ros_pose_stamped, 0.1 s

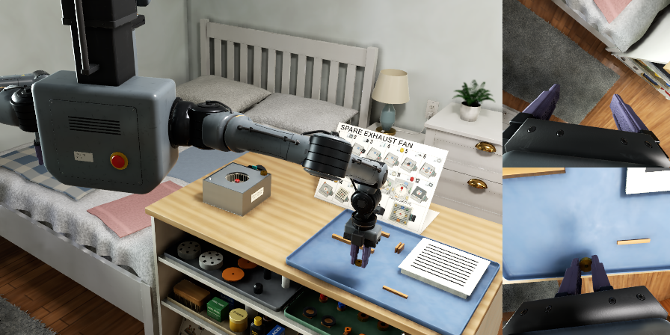R 140 -668 77, 1 -2 -100, -32 -95 1, 22. L 331 401 181, 1 0 -100, 0 -100 0, 94. Base. Camera -1196 -618 1004, 88 18 -44, 21 -98 2
right_pose: {position: {x: 0.1401, y: -0.6678, z: 0.0774}, orientation: {x: 0.987, y: -0.163, z: 0.004, w: 0.008}}
right_gripper: {position: 0.0222}
left_pose: {position: {x: 0.3310, y: 0.4008, z: 0.1814}, orientation: {x: -1.000, y: 0.002, z: -0.003, w: 0.000}}
left_gripper: {position: 0.0940}
base: {forward: 0.0000, left: 0.0000, turn_left: 0.000}

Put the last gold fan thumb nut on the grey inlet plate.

right_pose: {position: {x: 0.1684, y: -0.6230, z: 0.0848}, orientation: {x: 0.996, y: -0.094, z: 0.002, w: 0.004}}
right_gripper: {position: 0.0004}
left_pose: {position: {x: 0.3313, y: 0.4008, z: 0.1813}, orientation: {x: -1.000, y: 0.002, z: -0.003, w: 0.000}}
base: {forward: 0.0001, left: -0.0002, turn_left: 0.000}
